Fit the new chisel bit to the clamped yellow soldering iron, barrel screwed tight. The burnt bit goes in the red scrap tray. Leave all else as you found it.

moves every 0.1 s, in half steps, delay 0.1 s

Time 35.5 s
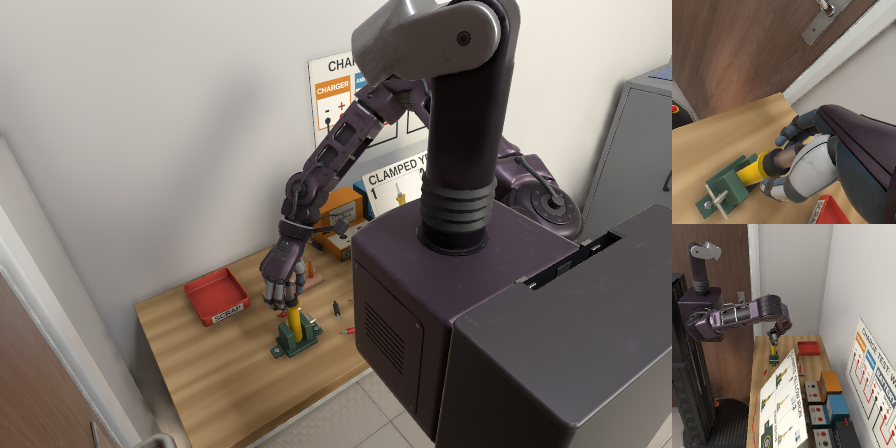C536 R472641394501600499427500432036t513515605i520563605m505564606r492534555l482533549e530550425

R499500498501614502500l500499501
R499500498501612502500e464466461
R498500501500612500500e472500485
R499500503502612499500e477534509
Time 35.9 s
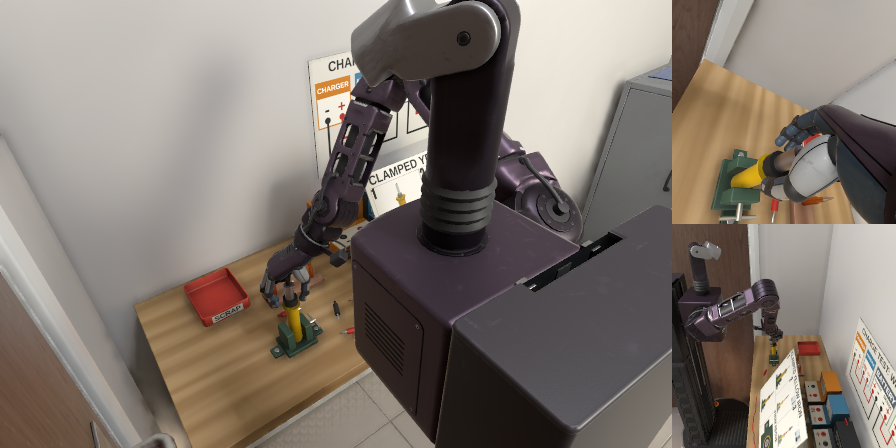C536 R471641394499600499400499495036t513515605i520563605m505564606r492534555l482533550e526543419

R503502501502610499500e475568525
R502502499501612497500e462580519
R501502497501614497500e439558488
R498500497501612497500e428532462
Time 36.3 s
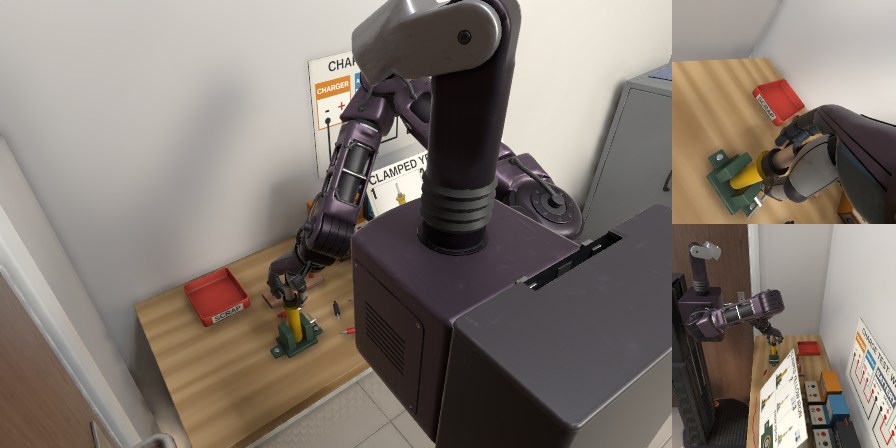C536 R472641395500600499434501575036t513515605i520563605m505564606r492534555l482532550e518555421

R496500493502610499500e423498437
R497500495502610499500e430480424
R497500495502612499500e439476425
R497498495500606500500e455484438
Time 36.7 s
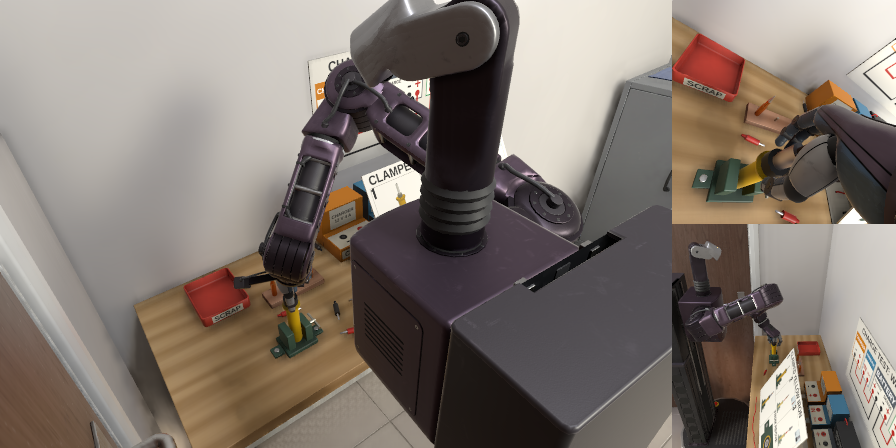C536 R472641395500600500507500600036t513515605i520563605m505564606r492534555l482532550e504553408

R497500495500568500500
R496500498500528500500
R499500498
hold
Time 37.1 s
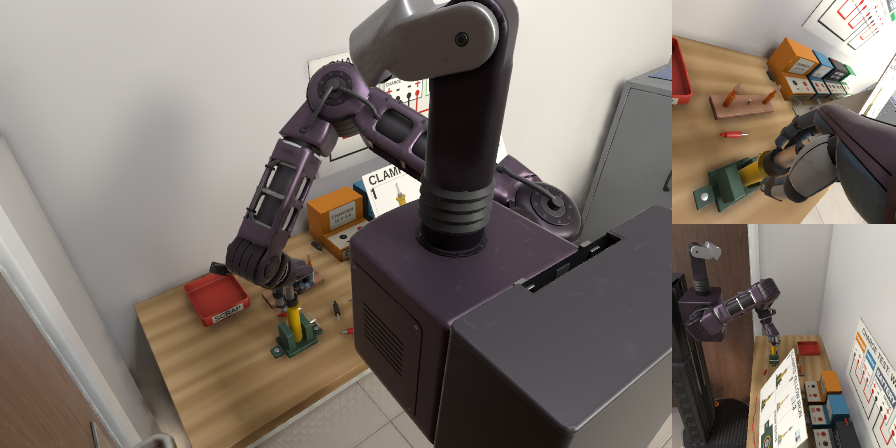C536 R472641394500600500537500593036t513515605i520563605m505564606r492534555l482532550e501553404

hold
R499500498500498500500t500505500i500495500m500494499
R500500500500494500500
R502500499500488500500t500505500i500495500m500494500
R502500499500478500500t500505500i500495500m500495500
